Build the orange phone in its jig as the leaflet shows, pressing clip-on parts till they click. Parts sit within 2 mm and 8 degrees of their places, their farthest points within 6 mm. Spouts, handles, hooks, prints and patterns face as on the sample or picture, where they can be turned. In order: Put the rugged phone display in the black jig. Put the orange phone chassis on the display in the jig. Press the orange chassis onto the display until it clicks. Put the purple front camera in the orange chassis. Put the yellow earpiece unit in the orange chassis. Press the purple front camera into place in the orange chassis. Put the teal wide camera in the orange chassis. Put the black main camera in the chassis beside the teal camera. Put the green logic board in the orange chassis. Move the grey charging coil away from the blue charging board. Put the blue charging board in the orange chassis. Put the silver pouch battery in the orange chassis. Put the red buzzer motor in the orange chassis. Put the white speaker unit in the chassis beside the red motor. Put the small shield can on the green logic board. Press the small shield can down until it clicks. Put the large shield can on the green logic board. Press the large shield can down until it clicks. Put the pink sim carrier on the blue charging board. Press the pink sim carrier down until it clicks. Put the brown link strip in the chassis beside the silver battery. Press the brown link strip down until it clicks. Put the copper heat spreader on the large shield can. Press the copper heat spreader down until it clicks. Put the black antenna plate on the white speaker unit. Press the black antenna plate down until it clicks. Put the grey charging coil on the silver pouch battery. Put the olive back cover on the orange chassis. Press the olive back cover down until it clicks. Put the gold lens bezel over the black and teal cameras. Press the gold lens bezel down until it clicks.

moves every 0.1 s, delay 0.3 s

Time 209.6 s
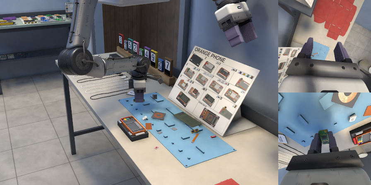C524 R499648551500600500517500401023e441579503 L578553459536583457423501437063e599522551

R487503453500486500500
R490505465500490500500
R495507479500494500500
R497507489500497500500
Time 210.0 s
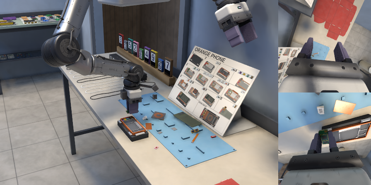C524 R492649528500600500539500408023e434565488 L577553459536583457423501437063e599522551

R499506497
R500505500
R500503501
hold
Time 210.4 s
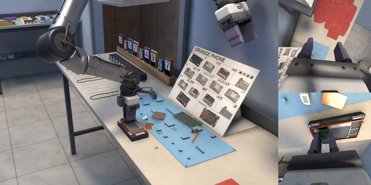C524 R491652524500600500543500410023e433562486 L578553459536583457423501437063e599522551

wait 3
R500501500
R500502500
R500503500
R500503500
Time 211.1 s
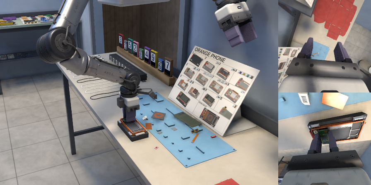C524 R491652524500600500543500410023e433562486 L578553459536583457423501437063e599522551

R500502500
R500501500
hold
hold
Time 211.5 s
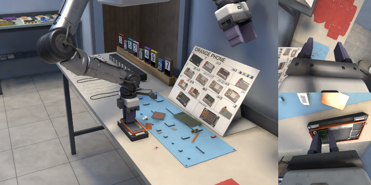C524 R491654524500600500543500410023e433563487 L578553459536583457423501437063e599522551

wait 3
R500500500501500501500
R500500500502500502500
R500500500
R500500500500500501504
hold
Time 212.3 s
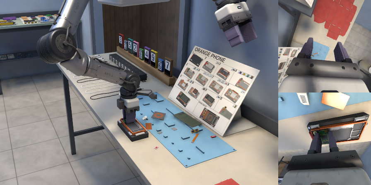C524 R491654524499600502543502410023e434563486 L578553459536583457423501437063e599522551

hold
hold
hold
hold
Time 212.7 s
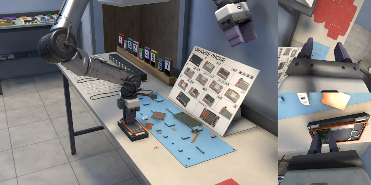C524 R491654524498600502543502410023e434563486 L578553459536583457423501437063e599522551

hold
R499497500
R499494500500499499500
R500491500499500498500
R500490500
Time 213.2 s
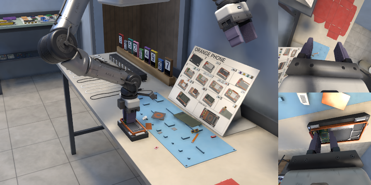C524 R491653524498600502543502410027e434563486 L578553459536583457423501437063e599522551

R500492500499500499500
R501495500
hold
R500499500
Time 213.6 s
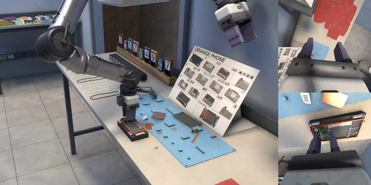C524 R491650524500600500543500410027e432561486 L578553459536583457423501437063e599522551

hold
hold
R504499502500502500500
R510498506500506500540
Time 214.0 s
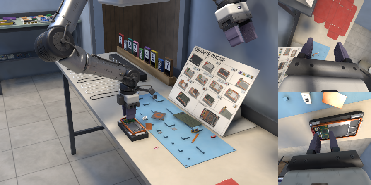C524 R491649524500600500543500410027e432561485 L578553459536583457423501437063e599522551

R522499513500514500540
R534501520500522500540e525522513
R544504525500527500540
R547508527500529500500
